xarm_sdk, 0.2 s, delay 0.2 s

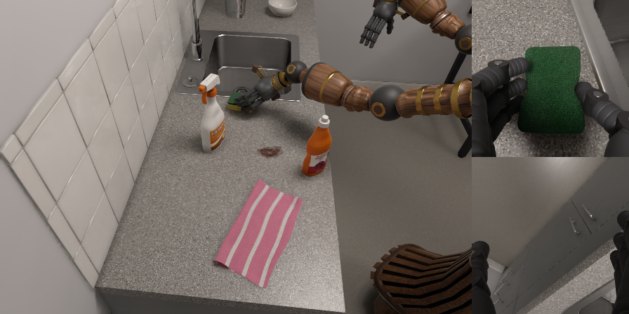R 700 -237 166, 0 0 -100, 0 100 0, 126, tips 0 -75 145, 23 74 147, 0 74 147, -23 74 147. L 840 345 45, 62 46 -64, 52 -85 -11, 49, tips 0 35 145, 23 -30 147, 0 -32 147, -23 -32 147. Camera 8 1060 878, 54 -44 -72, -63 -78 0
right.set_servo_cartesian([699.6, -236.8, 166.1, -180.0, -0.1, 180.0])
right.set_gripper_position(850)
right.move_thumb(0.0, -75.3, 145.1)
right.move_index(23.0, 73.6, 146.7)
right.move_middle(0.0, 73.6, 146.7)
right.move_ring(-23.0, 73.6, 146.7)
left.set_servo_cartesian([839.6, 345.2, 45.1, -170.2, -49.7, 23.8])
left.set_gripper_position(331)
left.move_thumb(0.0, 34.7, 144.7)
left.move_index(23.0, -29.9, 146.6)
left.move_middle(0.0, -32.1, 146.6)
left.move_ring(-23.0, -32.3, 146.7)

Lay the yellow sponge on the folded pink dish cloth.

right.set_servo_cartesian([699.4, -236.8, 166.3, -180.0, 0.0, 180.0])
left.set_servo_cartesian([838.6, 345.2, 75.4, -170.8, -49.8, 24.3])
left.set_gripper_position(311)
left.move_thumb(0.0, 33.7, 144.7)
left.move_index(23.0, -29.0, 146.8)
left.move_middle(0.0, -30.3, 145.9)
left.move_ring(-23.0, -30.3, 146.7)
